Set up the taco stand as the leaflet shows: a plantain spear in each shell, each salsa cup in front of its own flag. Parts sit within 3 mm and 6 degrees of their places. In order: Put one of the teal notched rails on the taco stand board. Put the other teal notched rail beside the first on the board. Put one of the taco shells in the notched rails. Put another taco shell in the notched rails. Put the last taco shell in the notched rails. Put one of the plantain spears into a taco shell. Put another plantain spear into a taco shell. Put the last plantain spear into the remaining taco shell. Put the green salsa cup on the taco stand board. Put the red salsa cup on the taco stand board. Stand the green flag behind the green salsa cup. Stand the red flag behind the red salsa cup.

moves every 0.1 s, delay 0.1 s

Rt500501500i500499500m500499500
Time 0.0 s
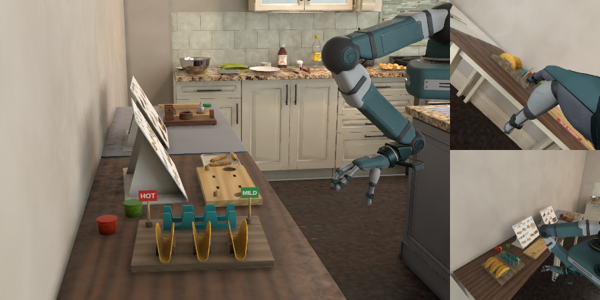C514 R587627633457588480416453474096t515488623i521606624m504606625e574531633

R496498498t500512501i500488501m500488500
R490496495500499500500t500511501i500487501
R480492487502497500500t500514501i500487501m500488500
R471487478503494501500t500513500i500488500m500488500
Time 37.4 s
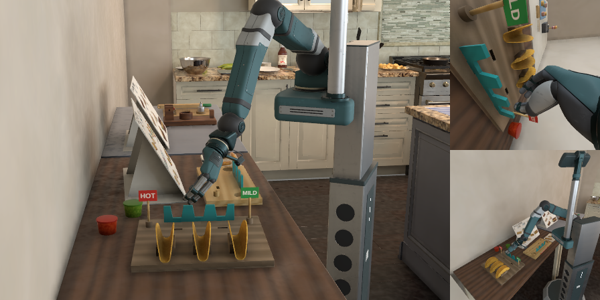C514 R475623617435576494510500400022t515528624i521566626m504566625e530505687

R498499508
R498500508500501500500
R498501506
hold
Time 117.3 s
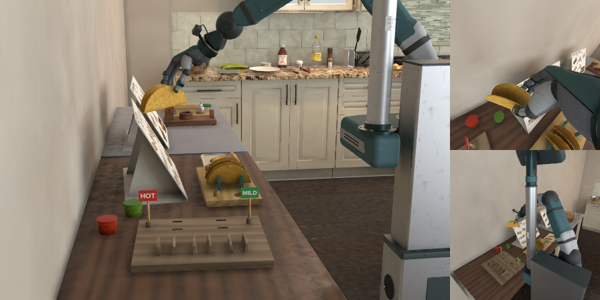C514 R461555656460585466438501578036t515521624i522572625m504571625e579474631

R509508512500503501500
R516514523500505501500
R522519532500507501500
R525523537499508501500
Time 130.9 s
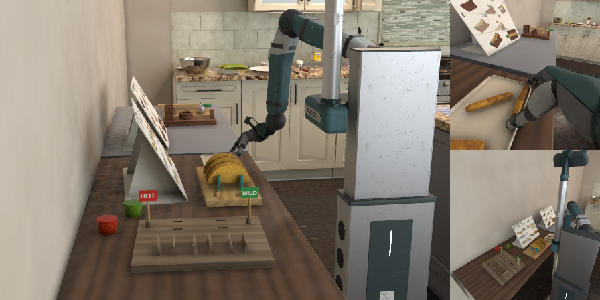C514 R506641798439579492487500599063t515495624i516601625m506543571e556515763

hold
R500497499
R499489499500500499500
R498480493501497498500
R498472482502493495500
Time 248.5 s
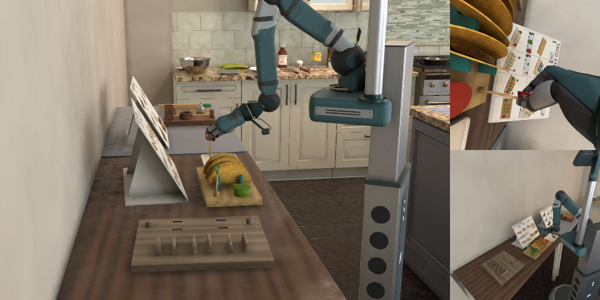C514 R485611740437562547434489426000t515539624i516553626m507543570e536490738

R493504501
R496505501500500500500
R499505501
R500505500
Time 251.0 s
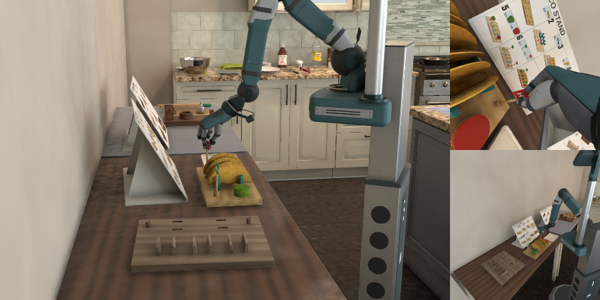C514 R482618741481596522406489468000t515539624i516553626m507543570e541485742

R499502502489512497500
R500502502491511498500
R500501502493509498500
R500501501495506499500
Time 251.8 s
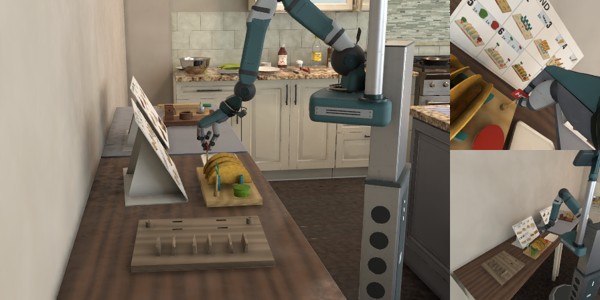C514 R482619741490599505401491494000t515539624i516553626m507543570e540485744

Rt500501500i500498500
Rt499500500i500499500
Rt500498500i500502500
Rt500496500i499504500
Rt500489500i498515500m500500501
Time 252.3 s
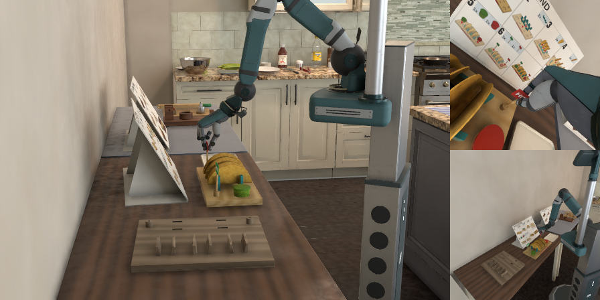C514 R482619741490599505401491494000t515538624i516554626m507543570e540485744

Rt501489500i499512499m500500502
Rt500494500i499507499m500500502
Rm500500502
Ri500499500m500500502
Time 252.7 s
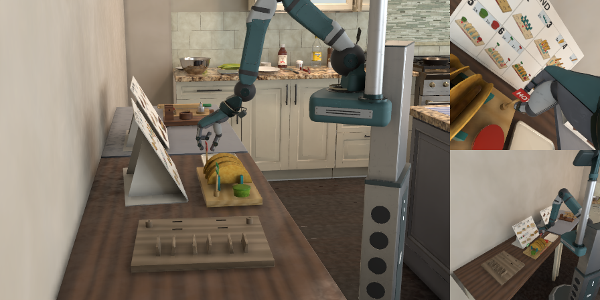C514 R482619741490599505401491494011t515528624i515565625m507543572e540485744

hold
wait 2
R500492500
R501484500t500494500i500506500
R505476500t500485500i500515500
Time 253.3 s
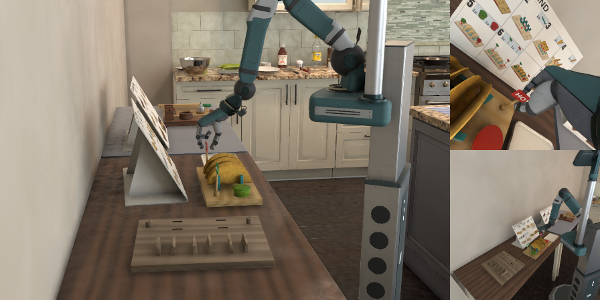C514 R482617741490599505401490494010t515529624i515564625m507543574e541484744

R509469500t500486500
R518463500
R526461500
R527466501
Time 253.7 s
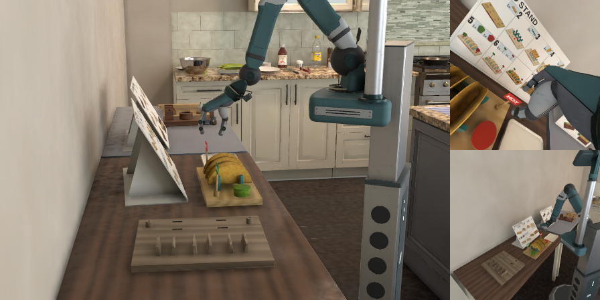C514 R488603741490599505401490494031t515515624i515579625m507543574e553474744

R523473501
R515481500
R509488500
hold
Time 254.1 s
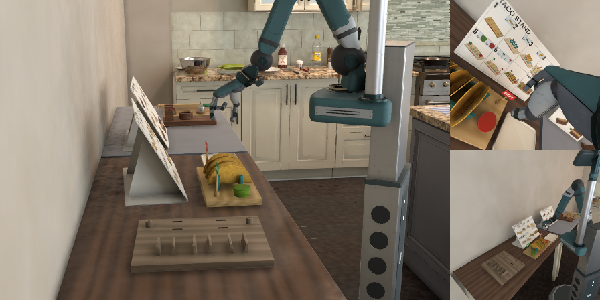C514 R496593741490599505401490494032t515514624i515579625m507543574e570465744

hold
hold
R500500500
hold
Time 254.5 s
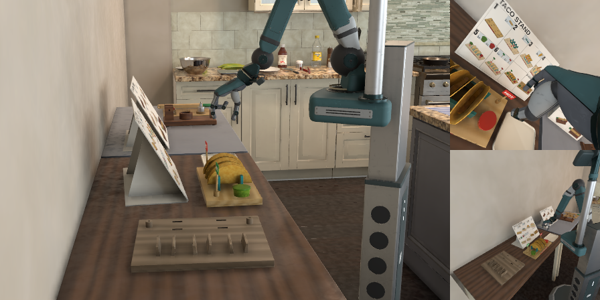C514 R497592741490599505401491494032t515514624i515579625m507543574e572464744

hold
hold
hold
hold
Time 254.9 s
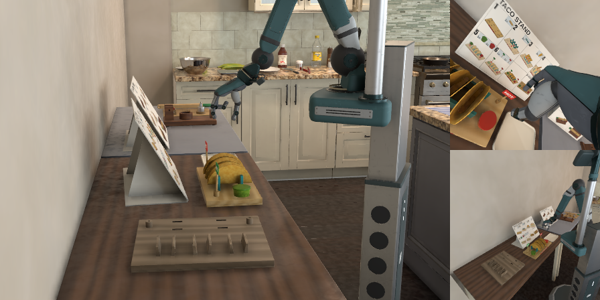C514 R497592741490599505401491494032t515514624i515579625m507543574e572464744

hold
hold
hold
hold
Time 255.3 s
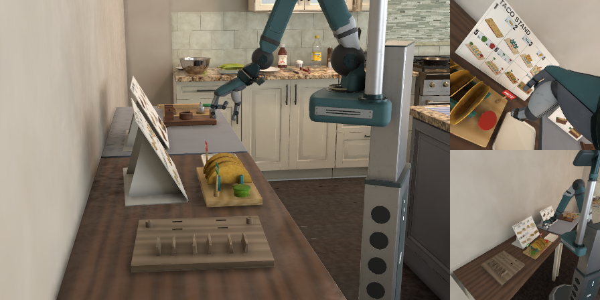C514 R497592741490599505401491494032t515514624i515579625m507543574e572464744

done
